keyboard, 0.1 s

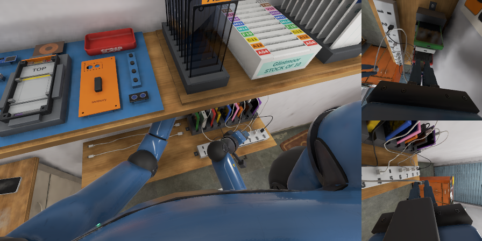R 286 645 312, 69 50 52, 46 -86 22, 15. L 105 621 456, 48 87 14, -28 0 96, 11. Base. Camera 839, 0 86 52, 100 0 0

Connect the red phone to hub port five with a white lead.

R> x15 L> x11 B 0 1 0.0
